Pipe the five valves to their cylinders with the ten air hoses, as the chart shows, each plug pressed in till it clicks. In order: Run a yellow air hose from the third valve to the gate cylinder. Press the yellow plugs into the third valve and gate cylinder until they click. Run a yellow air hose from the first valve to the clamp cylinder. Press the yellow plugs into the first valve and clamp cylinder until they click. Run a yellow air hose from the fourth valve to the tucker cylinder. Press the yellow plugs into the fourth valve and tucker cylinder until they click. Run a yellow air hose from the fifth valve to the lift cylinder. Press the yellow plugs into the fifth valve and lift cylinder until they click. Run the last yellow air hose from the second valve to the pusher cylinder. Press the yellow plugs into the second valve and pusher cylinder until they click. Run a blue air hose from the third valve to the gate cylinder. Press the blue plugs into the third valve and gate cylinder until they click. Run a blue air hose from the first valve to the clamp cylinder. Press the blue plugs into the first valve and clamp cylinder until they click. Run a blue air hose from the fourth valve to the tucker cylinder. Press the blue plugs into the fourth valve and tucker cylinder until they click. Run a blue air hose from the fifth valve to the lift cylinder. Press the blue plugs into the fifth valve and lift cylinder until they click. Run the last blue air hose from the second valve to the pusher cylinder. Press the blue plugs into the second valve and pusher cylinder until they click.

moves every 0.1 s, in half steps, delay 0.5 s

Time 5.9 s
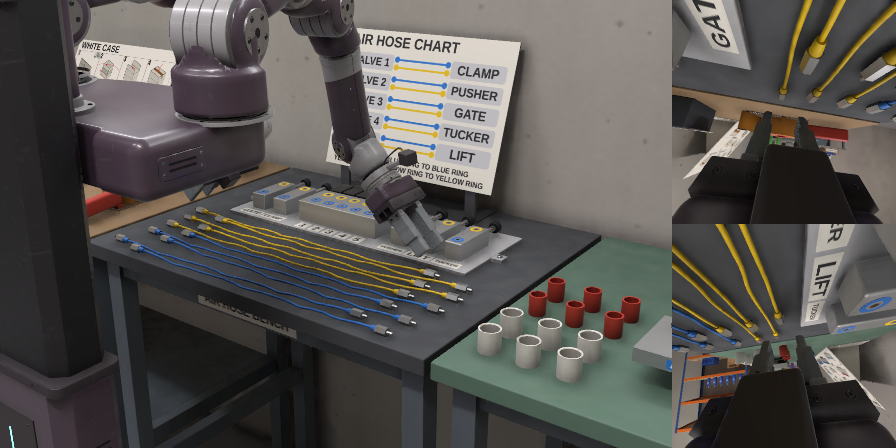C520 R536640604554572456562500578034e492535602 L422639693442568545438500421034e440535649

hold
hold
R499502497500500500480 L500500500500500500480
hold
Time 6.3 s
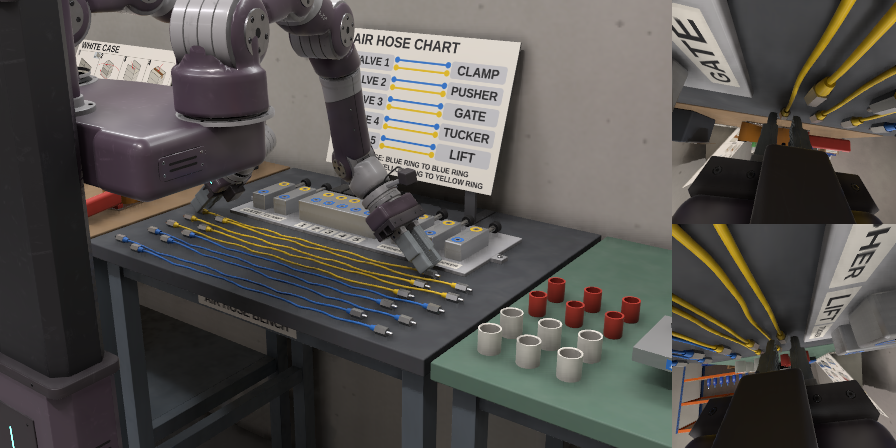C520 R537649604555571456563500578020e492545602 L423647694442568545439500421020e440544649

R500500500502500501500
hold
R498498499 L501494498
R497478501 L502476497498502499500
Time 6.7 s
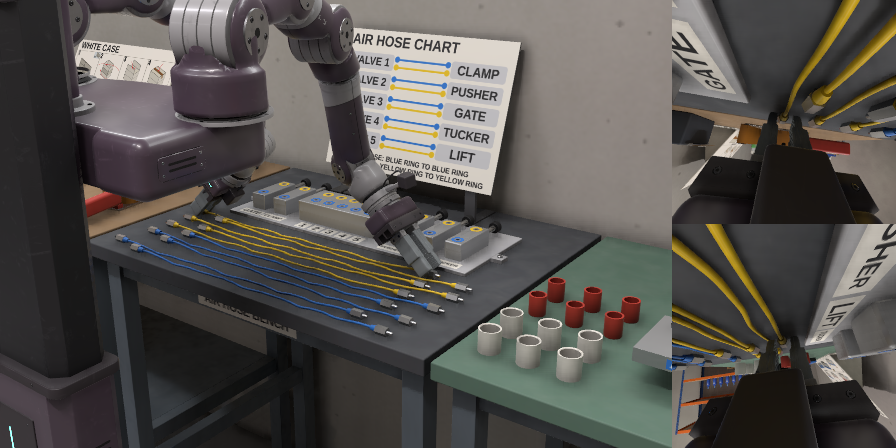C520 R537649603556571456562500578017e492546602 L423648694442568545438500421020e440545649

R495454501503500502500 L502456497499500497500
R490434506510504506500 L503438495497496489500
R485428510515508509500 L503430495495494481500
R482434515521512512500 L501436498495490474500
